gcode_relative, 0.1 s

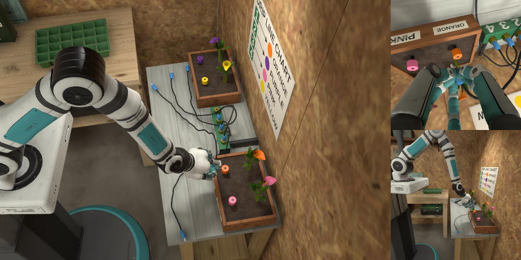R 611 115 175, 54 29 -79, 61 52 60, 11, tips 0 -9 144, 9 -3 143, 13 9 145, -13 8 145, -9 -3 143. Base. Camera 573 -483 1342, -1 54 -84, 100 0 -2

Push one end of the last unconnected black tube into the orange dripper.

G91 G1 X14.9 Y9.3 Z-5.2 A4.0 B-2.9 C-2.3 S0.0
M100 (thumb) 0.0 -2.9 2.1
M100 (index) 4.6 -1.2 2.4
M100 (middle) 2.7 4.4 3.6
M100 (ring) -2.9 4.0 3.6
M100 (little) -6.0 -1.6 3.1
